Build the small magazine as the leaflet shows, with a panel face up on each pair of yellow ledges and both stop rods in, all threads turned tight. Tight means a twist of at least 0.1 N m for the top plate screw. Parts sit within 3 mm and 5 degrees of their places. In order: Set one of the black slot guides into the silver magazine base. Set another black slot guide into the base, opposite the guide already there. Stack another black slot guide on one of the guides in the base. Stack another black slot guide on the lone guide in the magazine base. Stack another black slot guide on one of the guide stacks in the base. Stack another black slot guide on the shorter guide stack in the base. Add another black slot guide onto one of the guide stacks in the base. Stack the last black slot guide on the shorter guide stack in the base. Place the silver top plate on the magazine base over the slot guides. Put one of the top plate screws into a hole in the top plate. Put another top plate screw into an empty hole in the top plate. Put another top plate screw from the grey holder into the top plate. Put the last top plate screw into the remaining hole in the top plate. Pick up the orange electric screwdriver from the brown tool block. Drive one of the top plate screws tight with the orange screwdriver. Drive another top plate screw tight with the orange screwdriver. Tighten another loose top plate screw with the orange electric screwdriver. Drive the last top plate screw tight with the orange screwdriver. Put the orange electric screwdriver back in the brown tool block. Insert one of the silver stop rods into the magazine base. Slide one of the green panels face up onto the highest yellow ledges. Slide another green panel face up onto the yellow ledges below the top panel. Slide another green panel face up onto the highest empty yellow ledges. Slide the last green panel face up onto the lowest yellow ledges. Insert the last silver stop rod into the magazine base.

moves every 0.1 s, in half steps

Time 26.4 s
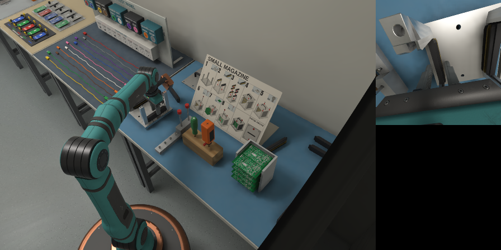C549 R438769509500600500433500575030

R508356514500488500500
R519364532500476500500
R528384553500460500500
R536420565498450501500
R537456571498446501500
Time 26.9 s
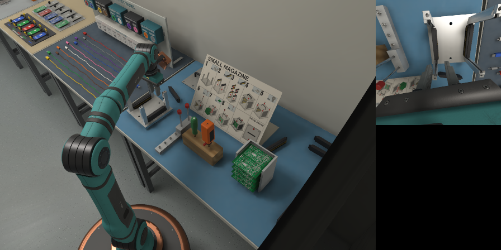C549 R442743517500600501420500560030

R541494578498440501505
R549524591500428500500
R557544605500418500507
R561554612500412500500
R556554601500418500500
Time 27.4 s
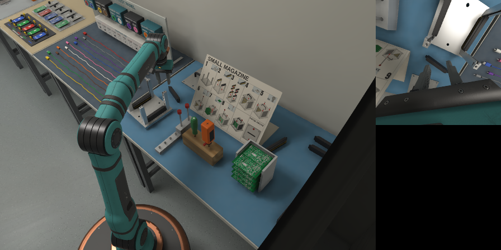C549 R453747536500600499401500512038

R543546576502430499500
R529546548502440499500
R518552528502444499500
R511558518500450500503
R506560507500460500500
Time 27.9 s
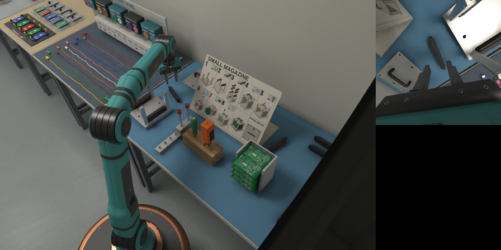C549 R459759548500600500406500466041

R502554501500474500500
R499548496
R499536498
R499522498
hold
